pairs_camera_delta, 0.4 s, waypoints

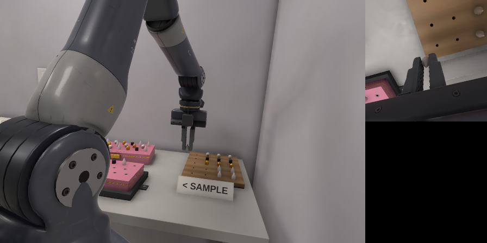R 16 82 675, -6 98 20, 98 9 -15, 11. Base. Camera 1174, 6 -98 -19

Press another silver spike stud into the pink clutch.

position x=-134 y=+1 z=-46 rotation rx=-0.1 ry=-0.1 rz=+0.3 grip=-11 | base forward=+0 left=+0 turn_left=+0.0
